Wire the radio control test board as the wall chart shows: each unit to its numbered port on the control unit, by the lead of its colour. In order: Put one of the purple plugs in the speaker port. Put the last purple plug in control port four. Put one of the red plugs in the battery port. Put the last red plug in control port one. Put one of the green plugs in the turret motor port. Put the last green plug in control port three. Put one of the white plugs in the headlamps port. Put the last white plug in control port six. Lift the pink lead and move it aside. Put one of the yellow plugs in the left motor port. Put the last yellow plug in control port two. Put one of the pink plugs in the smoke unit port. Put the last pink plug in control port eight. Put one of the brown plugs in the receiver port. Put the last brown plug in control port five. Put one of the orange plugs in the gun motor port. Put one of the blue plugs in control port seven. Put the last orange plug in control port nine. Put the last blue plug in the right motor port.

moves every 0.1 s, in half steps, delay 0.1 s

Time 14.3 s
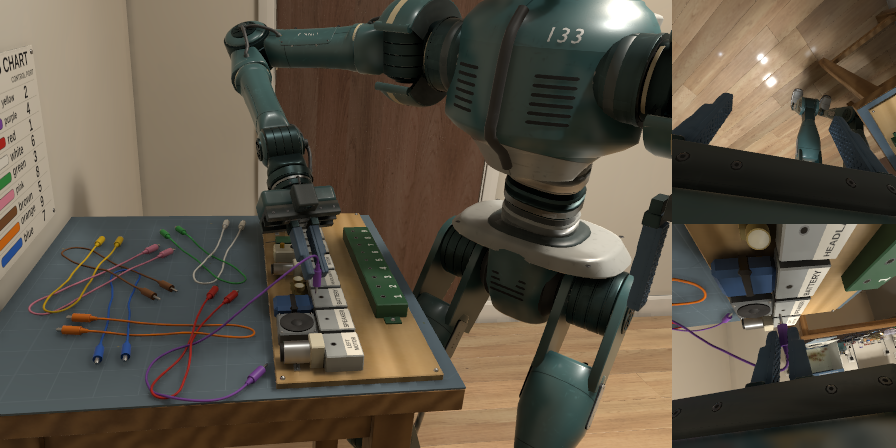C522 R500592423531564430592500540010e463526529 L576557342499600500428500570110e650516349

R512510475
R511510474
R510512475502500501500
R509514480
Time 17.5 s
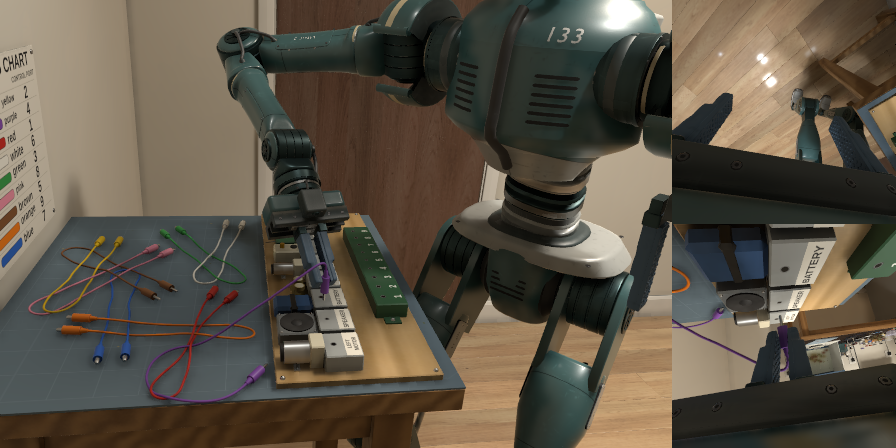C522 R502590419530565430592500540010e460528523 L576557342499600500428500570110e650516349

R488514528e508490526
R495514513e502494508
R498510503
hold
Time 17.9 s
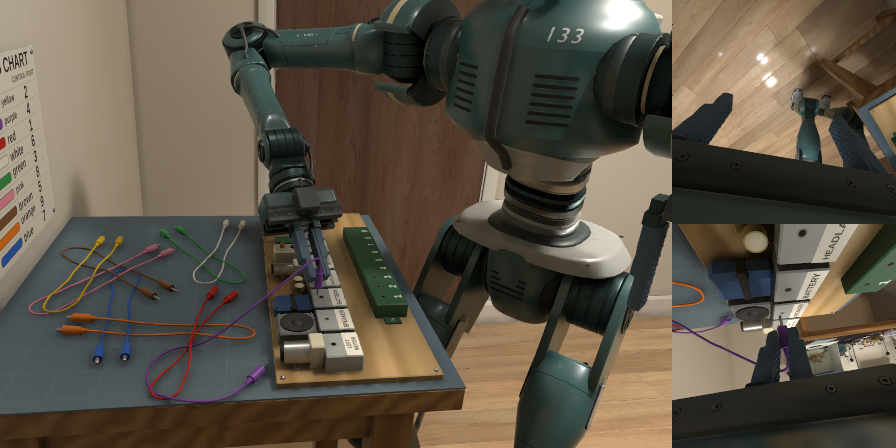C522 R500593424531565430592500540010e462526528 L576557342499600500428500570110e650516349

hold
hold
R504502489498500499500
R508504479497500498500
R513506470494500499500
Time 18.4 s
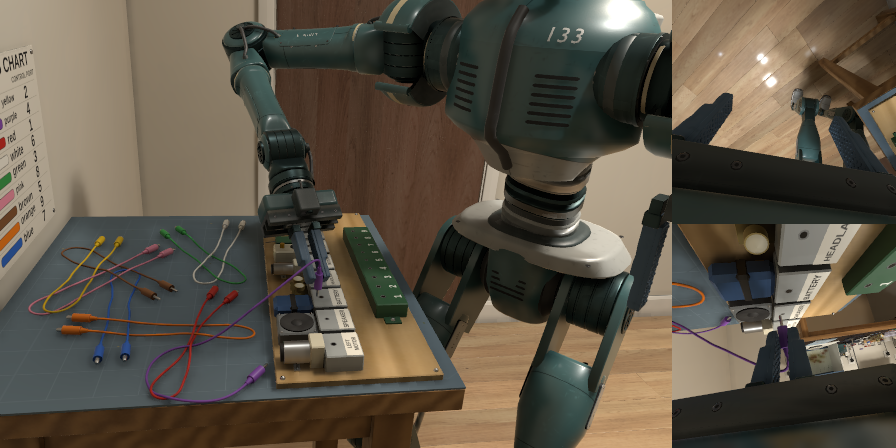C522 R500593423531564430592500540010e462527527 L576557342499600500428500570110e650516349

R514508469494500499500
R512512472495500497500
R508512479
R504512489
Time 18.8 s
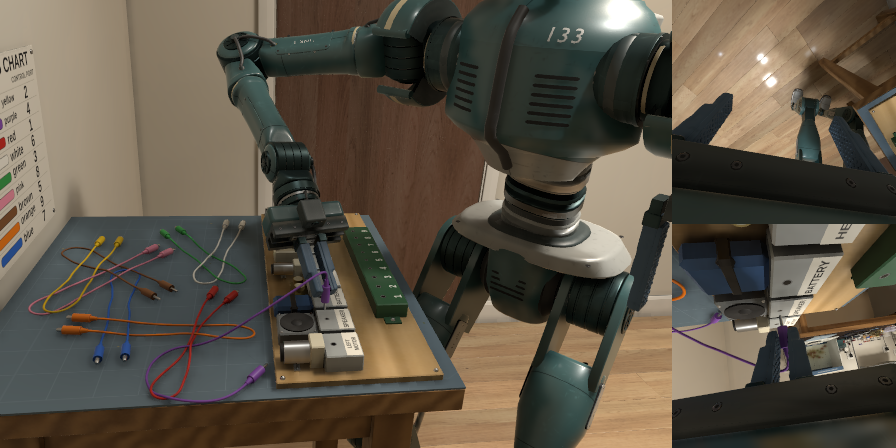C522 R503595417532561428592500540010e460531521 L576557342499600500428500570110e650516349

R502510497499500502500
R500512500
R499514502
R497516501
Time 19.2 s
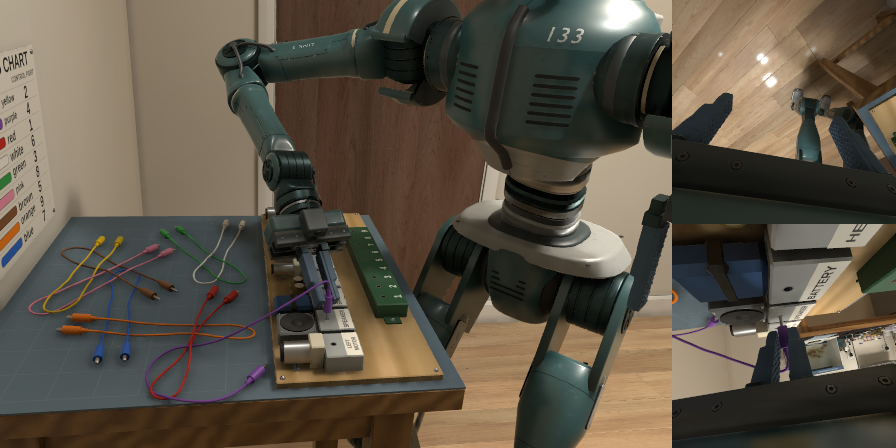C522 R504597415532561427592500540010e460534520 L576557342499600500428500570110e650516349

R498520499
R498522499
R497524501
hold
